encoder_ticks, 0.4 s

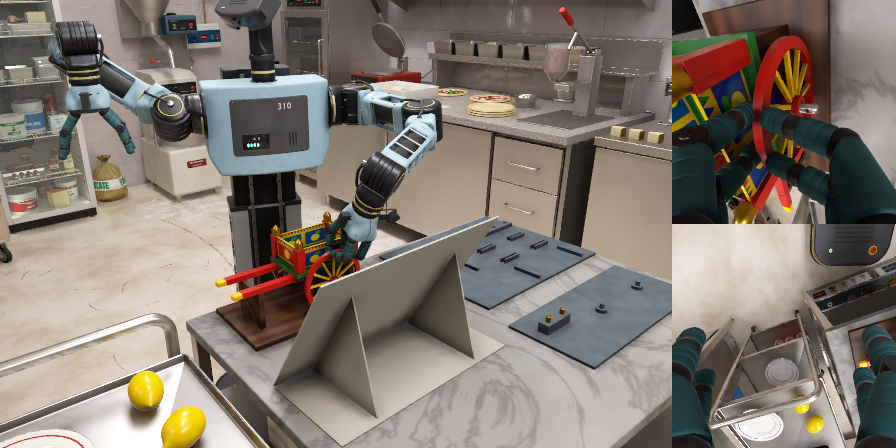R joints 45 132 -20 125 -48 97 104, 263 -395 364, 0 0 -100, 0 100 0, 112, tips 19 -66 131, 19 66 131, -19 66 131, -19 -66 131. L joints 90 23 -98 66 -60 87 52, 495 68 145, -36 -28 -89, 90 13 -41, 0, tips 19 -9 122, 19 -26 134, -19 -22 133, -19 -6 120. Torso joints 716. Base. Camera 1523 -227 645, -90 25 -37, 28 96 -2
2556,3547,1825,3467,1505,3156,3232,112,19,-66,131,19,66,131,-19,66,131,-19,-66,131,3073,2306,929,2801,1367,3042,2639,0,19,-9,122,19,-26,134,-19,-22,133,-19,-6,120,716,0,0,2048

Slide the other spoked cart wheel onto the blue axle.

2556,3547,1825,3467,1504,3156,3232,112,19,-66,131,19,66,131,-19,66,131,-19,-66,131,3073,2306,929,2800,1368,3042,2639,29,19,18,135,19,-31,134,-19,-28,131,-19,8,127,716,0,0,2048
